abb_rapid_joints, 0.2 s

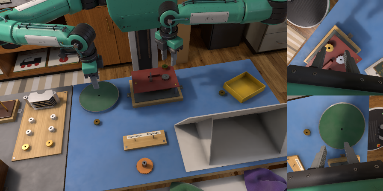R joints 94 55 -88 123 95 -94 -24, 476 -235 135, -1 -1 -100, -100 -3 1, 44. L joints 95 31 -87 127 96 -93 -141, 409 69 137, 0 1 -100, 83 55 1, 44. Torso joints 583. Base. Camera 1145 -76 784, -65 2 -76, 12 99 -7
T_ROB_R: MoveAbsJ [94.1,55.0,-87.7,122.5,95.1,-94.1,-23.8], vmax, fine, tool0;
T_ROB_R: g_MoveTo 43.7;
T_ROB_L: MoveAbsJ [94.5,30.8,-87.0,126.6,95.9,-92.6,-140.6], vmax, fine, tool0;
T_ROB_L: g_MoveTo 43.6;
Set_torso [583.2];
Set_base [0.0,0.0,0.0];

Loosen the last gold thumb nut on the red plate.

T_ROB_R: MoveAbsJ [94.0,55.0,-87.7,122.5,95.0,-94.0,-23.9], vmax, fine, tool0;
T_ROB_L: MoveAbsJ [94.0,28.6,-86.6,126.6,95.6,-92.5,-151.2], vmax, fine, tool0;
